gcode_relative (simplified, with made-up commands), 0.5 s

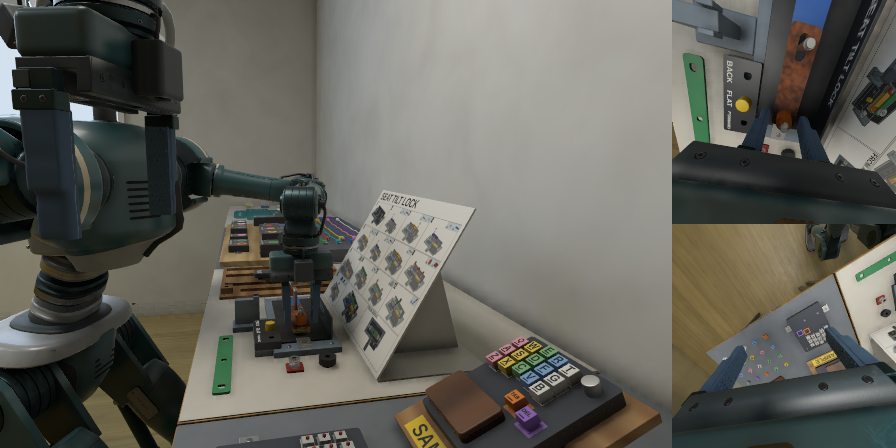R 334 -448 297, 0 0 -100, 0 100 0, 110. L 388 -5 50, 0 -1 -100, 95 30 0, 39. Base. Camera 518 -736 332, -9 99 -15, 100 9 1

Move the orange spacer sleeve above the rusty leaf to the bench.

T2 G91 G1 X0.0 Y0.0 Z2.5 A0.0 B0.0 C0.0 S0.3
